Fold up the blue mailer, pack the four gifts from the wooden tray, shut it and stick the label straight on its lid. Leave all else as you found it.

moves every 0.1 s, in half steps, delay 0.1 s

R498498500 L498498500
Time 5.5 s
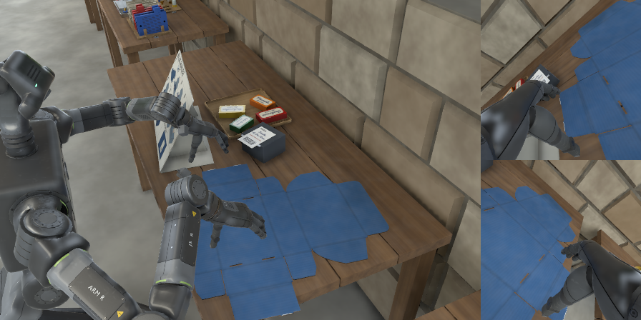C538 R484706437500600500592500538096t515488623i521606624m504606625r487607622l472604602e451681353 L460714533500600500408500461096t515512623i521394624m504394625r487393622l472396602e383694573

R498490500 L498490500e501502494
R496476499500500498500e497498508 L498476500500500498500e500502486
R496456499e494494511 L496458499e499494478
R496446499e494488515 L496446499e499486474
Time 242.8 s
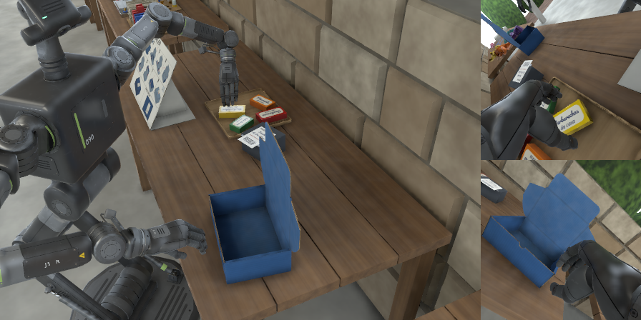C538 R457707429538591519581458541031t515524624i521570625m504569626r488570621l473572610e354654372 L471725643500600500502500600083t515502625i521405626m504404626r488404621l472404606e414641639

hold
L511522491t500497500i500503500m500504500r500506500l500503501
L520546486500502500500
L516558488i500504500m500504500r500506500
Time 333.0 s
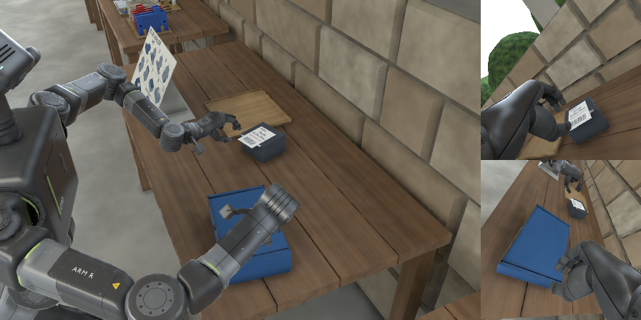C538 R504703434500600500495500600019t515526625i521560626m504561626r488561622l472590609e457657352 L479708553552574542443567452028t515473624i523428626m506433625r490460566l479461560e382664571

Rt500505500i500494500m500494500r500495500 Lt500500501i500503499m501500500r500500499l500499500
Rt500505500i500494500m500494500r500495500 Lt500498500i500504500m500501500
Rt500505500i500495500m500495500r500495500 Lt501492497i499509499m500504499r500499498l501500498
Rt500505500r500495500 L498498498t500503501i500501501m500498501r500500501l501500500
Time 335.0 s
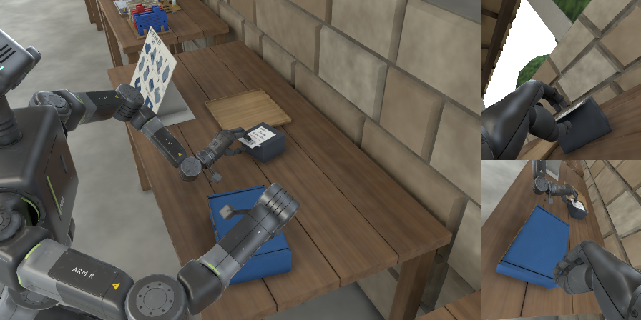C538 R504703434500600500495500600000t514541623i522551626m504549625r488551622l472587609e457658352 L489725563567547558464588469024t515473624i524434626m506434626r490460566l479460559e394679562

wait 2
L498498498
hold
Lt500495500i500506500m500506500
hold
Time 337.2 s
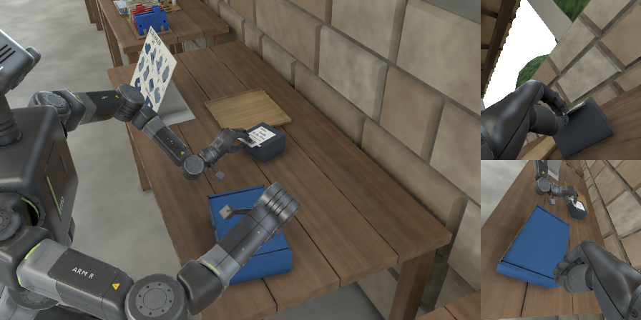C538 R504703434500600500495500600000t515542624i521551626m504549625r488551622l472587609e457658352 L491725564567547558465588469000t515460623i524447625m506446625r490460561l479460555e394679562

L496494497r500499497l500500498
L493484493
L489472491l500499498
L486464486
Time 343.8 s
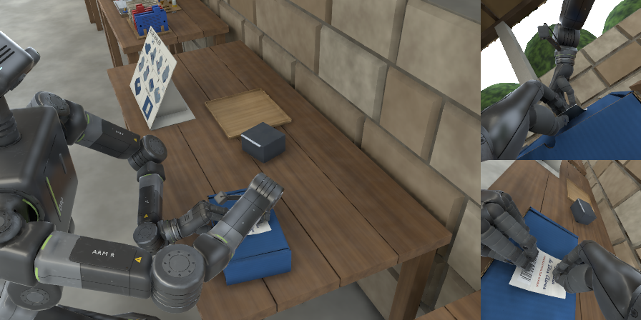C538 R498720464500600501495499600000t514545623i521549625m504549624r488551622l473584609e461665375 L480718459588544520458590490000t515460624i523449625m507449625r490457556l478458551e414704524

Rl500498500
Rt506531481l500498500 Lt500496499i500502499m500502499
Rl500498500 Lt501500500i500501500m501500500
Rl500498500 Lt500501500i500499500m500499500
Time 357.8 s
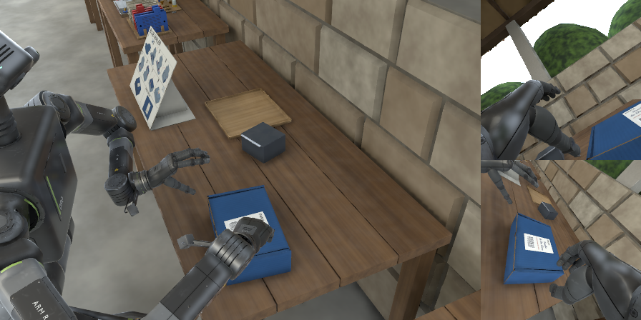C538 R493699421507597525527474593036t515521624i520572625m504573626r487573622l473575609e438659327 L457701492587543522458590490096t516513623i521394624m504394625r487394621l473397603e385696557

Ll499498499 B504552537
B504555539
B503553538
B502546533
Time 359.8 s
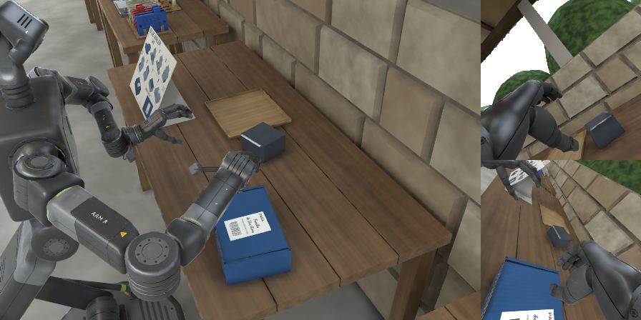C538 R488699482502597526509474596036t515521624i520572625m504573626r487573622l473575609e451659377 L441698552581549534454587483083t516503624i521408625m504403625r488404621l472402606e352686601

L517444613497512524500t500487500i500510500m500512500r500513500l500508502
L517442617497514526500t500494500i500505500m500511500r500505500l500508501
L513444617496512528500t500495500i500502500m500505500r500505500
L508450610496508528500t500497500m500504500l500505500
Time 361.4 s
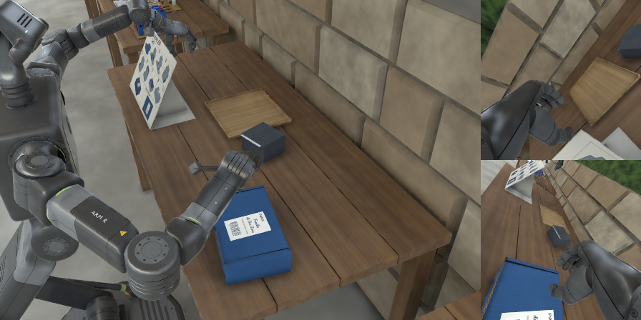C538 R488699482502597525509474596036t515521624i520572625m504573626r487573622l473575609e451659377 L434669639502597525403507479048t515484624i521422625m504421625r488421621l473419609e336648611

L467480613503488557500
L461492600504490549500
L455510585505492539500
L454526559505494525500
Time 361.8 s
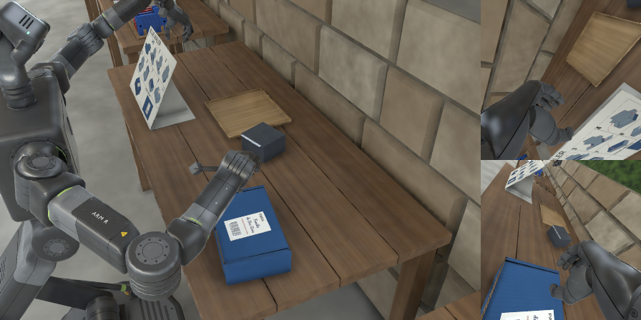C538 R488699482502597525509475596036t515521624i520572625m504573626r487573622l473575609e451659377 L425666662464590524409471472048t515484624i521422625m504421625r488421621l473419609e358644611

L462532529
L474524511
L490508503504500503500
hold
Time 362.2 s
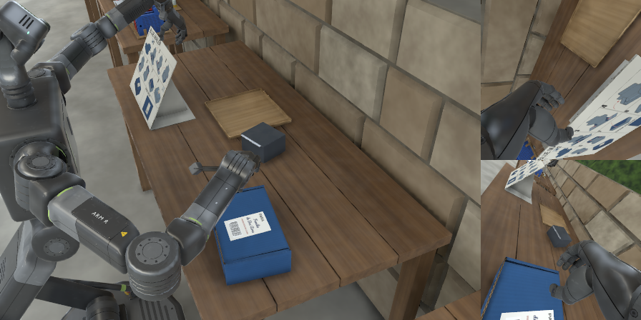C538 R488699482502597525509474596036t515521624i520572625m504573626r487573622l473575609e451659377 L418672670454585524413462469048t515484624i521422625m504421625r488421621l473419609e359645611

L503498496
hold
hold
L496496497
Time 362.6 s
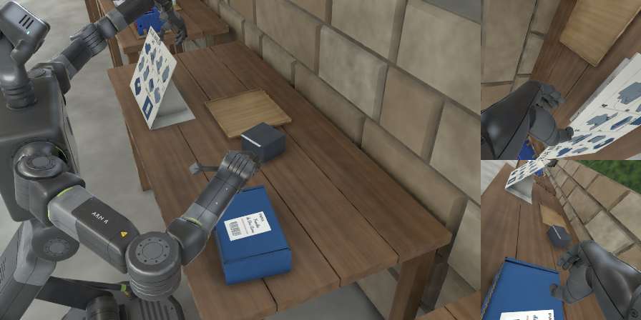C538 R488699482502597525509474596036t515521624i520572625m504573626r487573622l473575609e451659377 L418672670453585525413461469048t515484624i521422625m504421625r488421621l473419609e360645610

hold
hold
L499496496
hold
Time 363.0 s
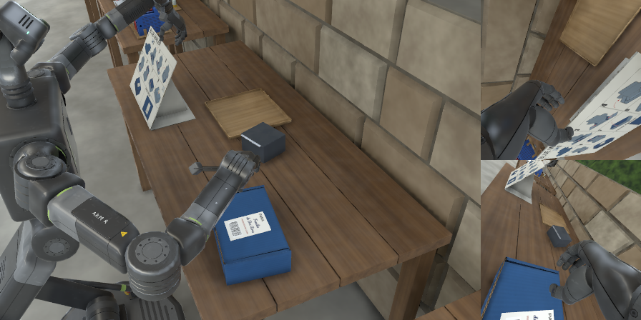C538 R488699482502597525509474596036t515521624i520572625m504573626r487573622l473575609e451659377 L418672670453585525413461469048t515484624i521422625m504421625r488421621l473419609e360645611

hold
hold
L486512502500500498500t500495500i500505500m500505500r500505500l500505500
L475526507
L471532508i500505500m500505500r500505500l500505500
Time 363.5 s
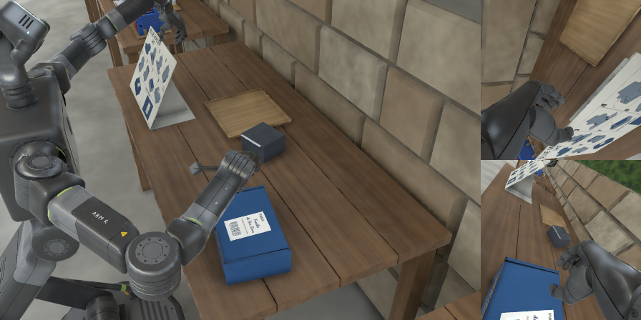C538 R488699482502597525509474596036t515521624i520572625m504573626r487573622l473575609e451659377 L417673670453585525413461469046t515484624i521423625m504422625r488422621l473420609e358645611

L473532507t500496500i500505500m500505500r500505500l500505500
L475528505t500496500i500505500m500505500r500505500l500505500
L477524505t500496500i500505500m500505500r500505500l500505500
L479522503t500496500i500505500m500505500r500505500l500505500
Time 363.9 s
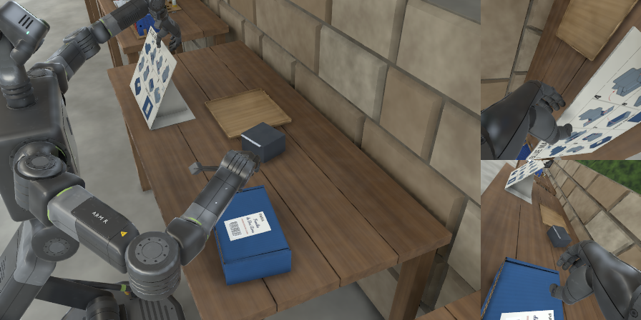C538 R488699482502597525509474596036t515521624i520572625m504573626r487573622l473575609e451659377 L411680672454585525413462469033t515478624i521430625m504429625r488429621l473427609e352648611

L484520502t500496500i500505500m500505500r500505500l500505500
L490512501t500496500i500505500m500505500r500505500l500505500
L494502499t500496500i500505500m500505500r500505500l500505500
Lt500495500i500505500m500505500r500505500l500505500
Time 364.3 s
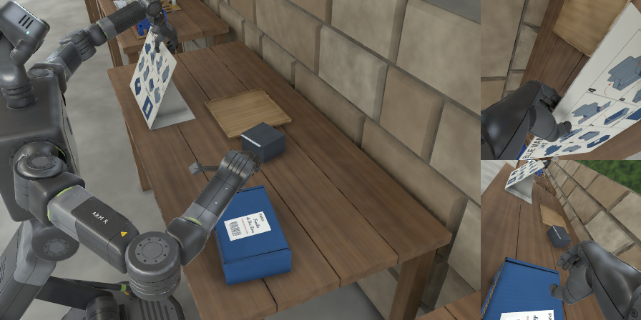C538 R488699482502597525509474596036t515521624i520572625m504573626r487573622l473575609e451659377 L408685673454585525413462469022t515473624i521436625m504436626r488436621l472433609e349650611

Lt500495500i500505500m500506500r500505500l500505500
Lt500495500i500506500m500506500r500505500l500505500
Lt500495500i500506500m500506500r500505500l500505500
Lt500495500i500506500m500506500r500505500l500505500
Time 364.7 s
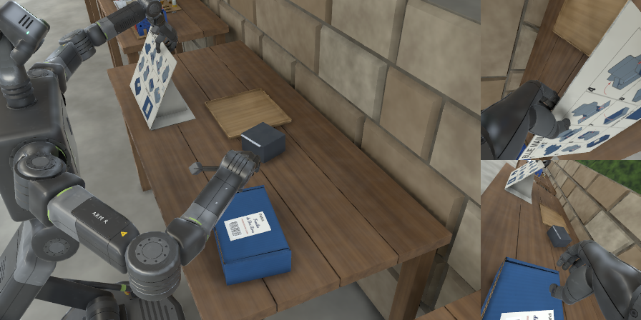C538 R488699482502597525509474596036t515521624i520572625m504573626r487573622l473575609e451659377 L408685673454585525413462469010t515468624i521442626m504443626r488442622l472440609e348650611

Lt499495500i500505500m500505500r500505500l500505500
Lt499495500r500504500l500504500
Lt500496499i500503499m500501499r500507500l501507500
Lt501492497i500504498m500502498r500502499
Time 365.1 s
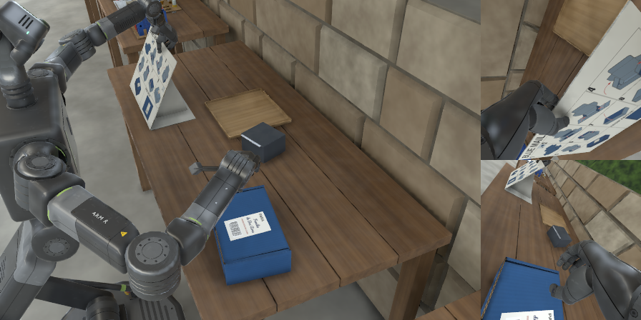C538 R488699482502597525509474596036t515521624i520572625m504573626r487573622l473575609e451659377 L408685673454585525413462469001t515464625i521448626m504448626r487447622l472446609e348650611

Lt501488495i499505497m500503498r500503499l501502499
Lt501487495r501503499l501502499
L498496498t501486496i499504499m500503499r501502499
Li500505499l501501499
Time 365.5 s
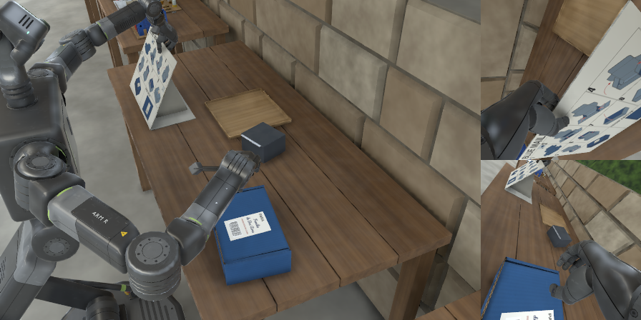C538 R488699482502597525509474596036t515521624i520572625m504573626r487573622l473575609e451659377 L408685673453585525413461469000t515464624i521450625m504449625r487449622l472448610e348650611

Lr500502499l501502499
Lr500502499
L501496496l501501500
hold
hold
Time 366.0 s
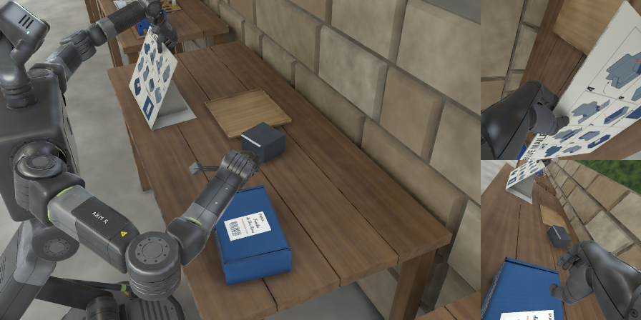C538 R488699482502597525509474596036t515521624i520572625m504573626r487573622l473575609e451659377 L408685673453585525413462469000t515463625i521449626m504449625r487449622l471448610e349649611

hold
L502494486
L507494475
L513492461
L516492452
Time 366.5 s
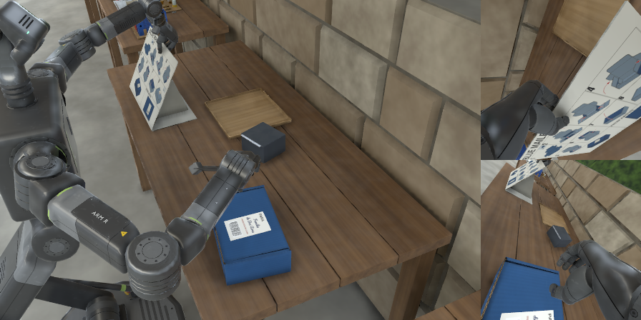C538 R488699482502597525509475596036t515521624i520572625m504573626r487573622l473575609e451659377 L409685671453585525413462469000t515463625i521449626m504449625r487449622l472448610e348650611

L522494442500502500500
L525496435
L525496429500502500500
L526494427500502498500e492498499
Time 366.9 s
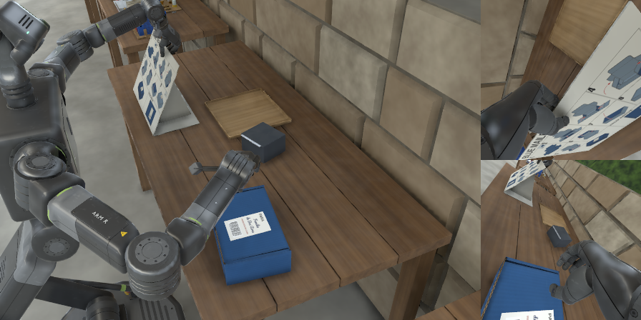C538 R488699482502597525509474596036t515521624i520572625m504573626r487573622l473575609e451659377 L413684661454585526413461470000t515463625i521449626m504449625r487449622l472448610e346650611

L526494427500502498500e500494500
L528496427500502500500
L528498425
L528496427500502500500
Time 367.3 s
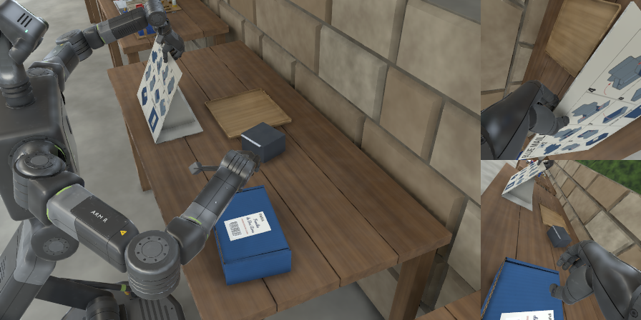C538 R488699482502597525509474596036t515521624i520572625m504573626r487573622l473575609e451659377 L419684646454585527412462471000t515463625i521450626m504449625r487449622l472448610e346650611

L528496427
L528496427500502500500
L527496429
L526496427500502500500
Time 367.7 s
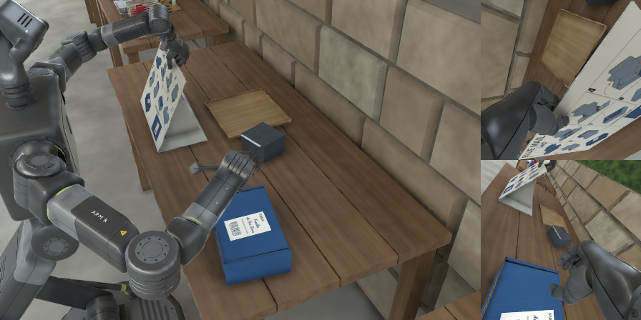C538 R488699482502597525509474596036t515521624i520572625m504573626r487573622l473575609e451659377 L424684631455585528412462473000t515463625i521450626m504449625r487449622l472448610e350651611

L526498427500502500500
L526498427
L525496431500502498500e535498496
L525496433
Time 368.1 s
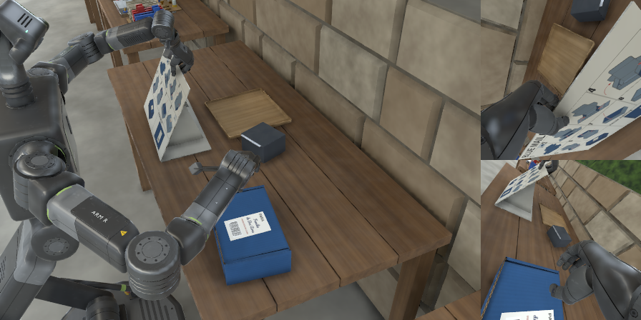C538 R488699482502597525509474596036t515521624i520572625m504573626r487573622l473575609e451659377 L430684617455585528411461474000t515463625i521450625m504449625r487449622l472448610e356652611

L522496442500502500500
L516498452500502500500t502487495i500504498m501504498r501503498l501502499
L513500463
L508502471
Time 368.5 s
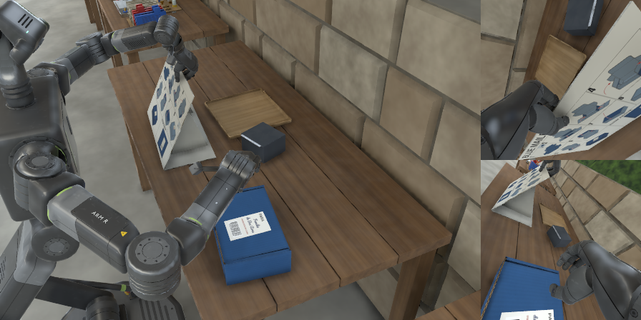C538 R488699482502597525509474596036t515521624i520572625m504573626r487573622l473575609e451659377 L435684605456585529411462476000t515463625i521450625m504449625r487449622l472448610e363652610

L502500482500500500500r500502499
hold
hold
hold
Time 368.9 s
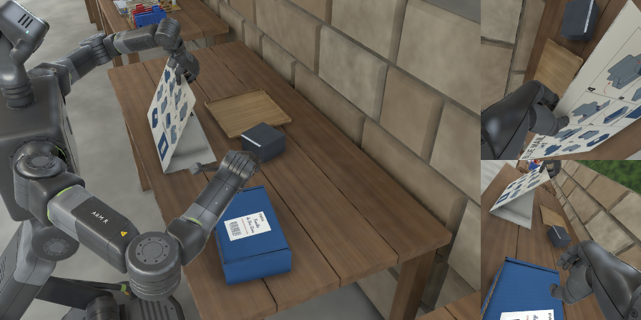C538 R488699482502597525509474596036t515521624i520572625m504573626r487573622l473575609e451659377 L436684601456585529411462477000t515463624i522449625m504449625r488449621l472448609e365653609

hold
R493496475t500497500i501503500m500503499r500503500l500503500 Lt501491497i499503499m500503499r500501499l500501500
R489494446t500491500i501509500m500508499r500509500l500508500 Lt500497500i500501500m500501500r500501500
R485490415t500486500i500514500m500513500r500514500l500513500 L498498498t500501500i500499500m500499500r500499500l500499500
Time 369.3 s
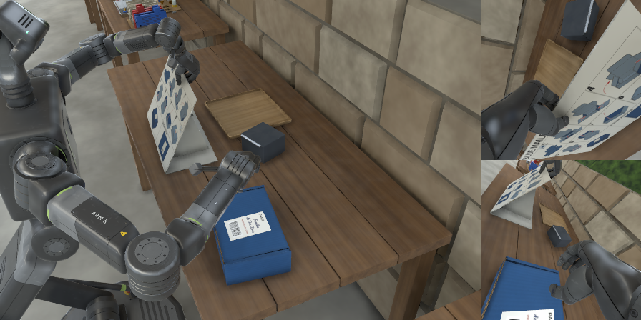C538 R487699480502597525509475596037t515521624i521573625m504573625r487573622l473576609e450659376 L436684601456585529411462477000t515463624i522449625m504449625r487449621l472448610e365653609

R481488397t500483500i500516500m500516500r500516500l500513499 Lt500501500m500499500r500499500l500498500
R480488389t500482500i500517500m500517500r500516500l500512497 Lt500502500i500498500m500498500r500498500
R479490386t500482500i500516500m500517500r500517500l500512495 L502494498t500502500i500497500m500497500r500497500l500497500
R479490386t500486498m500515500r500515500l500511495 L511480493t500505500i500492500m500493500r500493500l501495500
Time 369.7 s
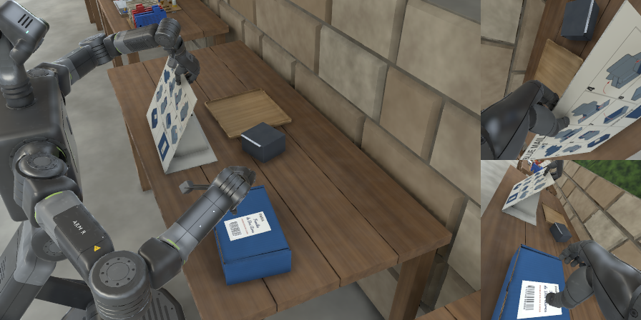C538 R484697461503597526510474596075t515502624i521592626m504592625r487592622l472592608e438656362 L436684601456585529411462476002t515465625i522447625m504447626r487447622l472446610e365653609

R479488386i500507499l500509496 L524462487t500510500i500487500m500487500r500489500l499486500
R481488387 L535446482t500514500i500484500m500487499r500486500l500483500e546474488
R481490395t500498500 L539440477t500517500i500482500m500486500r500483500l500482500e548456486
R485492411i500502499 L533436466t500518500i500482500m500484500r500482500l499483500e540442487
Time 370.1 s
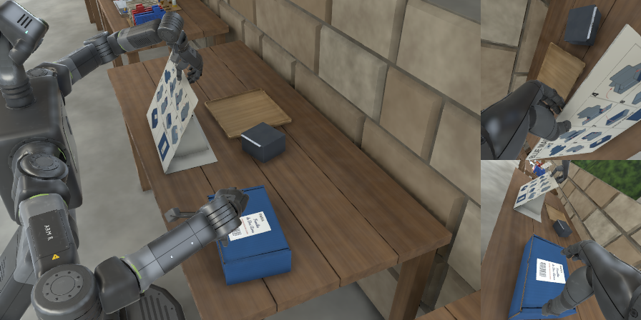C538 R480695437503597526509474596096t515489623i521604625m504606625r487607622l472603603e422648351 L441678599456585529411462476025t515475625i522434625m504435625r487436622l472433610e372650608

R488496434 L522440454t500518500i499482500m500482501r500480500l500482499e536438485
R493496465 L508446441t500518500i499483500m500480500r500481500l501483497e526438485
Re494494499 L497454433t500518499i499485500m500480500r500483499l501485495e518442486
L490466440t500515498i500486500m500480500r500486500l501490495e512452487
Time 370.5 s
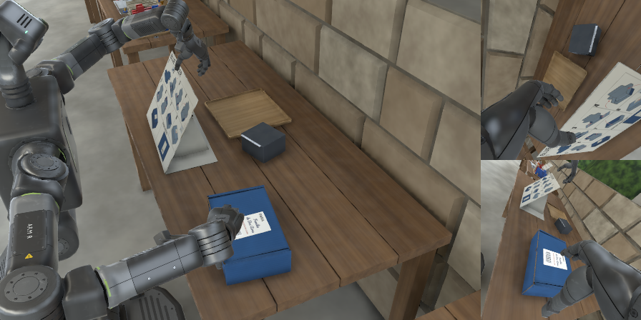C538 R477694423503597526509474596096t515487623i521602625m504606625r487607622l473603603e412643347 L446666589456585529411462476070t515497625i521411626m504414626r487411622l472409609e379638604

L492472453i500491499m500487499l500492496e508458489
L495484475i500493498r500493500l499493496
Li500496499r500495500
Lm500499500l499497498
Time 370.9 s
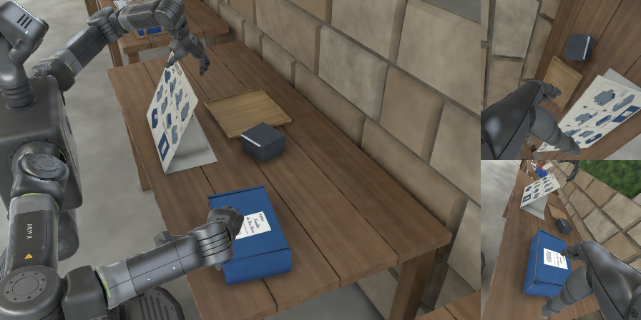C538 R477694423502597526509474596096t515487623i521602626m504606625r487607622l473603603e412643347 L444660579456585530411462476096t515512623i521397625m504394625r487397622l473399604e381630602

hold
hold
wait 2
R500498502 L497500504
L497502506
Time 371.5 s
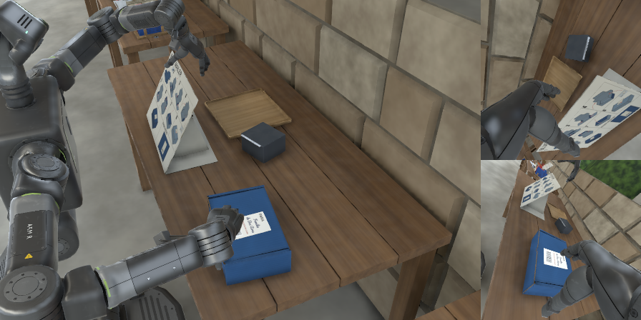C538 R477694423502597526509474596096t515487623i521602626m504606625r487607622l473603603e412643347 L444660579456585529411462476096t515512623i521394624m504393625r487393622l473399604e381630602

hold
hold
L500498502
hold
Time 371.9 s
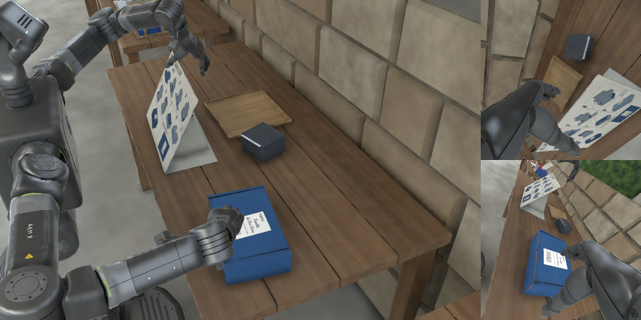C538 R477694423502597526509474596096t515487623i521602626m504606625r487607622l473603603e413643347 L444661580456585529411462476096t515512623i521394624m504393625r487393622l473399604e381630602

hold
hold
hold
hold
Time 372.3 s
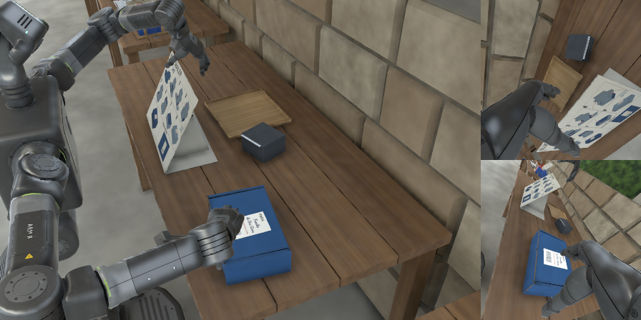C538 R477694423502597526509474596096t515487623i521602626m504606625r487607622l473603603e413643347 L444660580456585529411462476096t515512623i521394624m504393625r487393622l473399604e381630602

hold
hold
hold
hold
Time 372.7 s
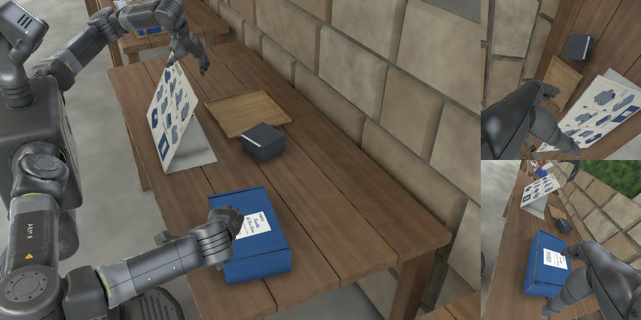C538 R477694423502597526509474596096t515487623i521602626m504606625r487607622l473603603e413643347 L444660580456585529411462476096t515512623i521394624m504393625r487393622l473399604e381630602

done
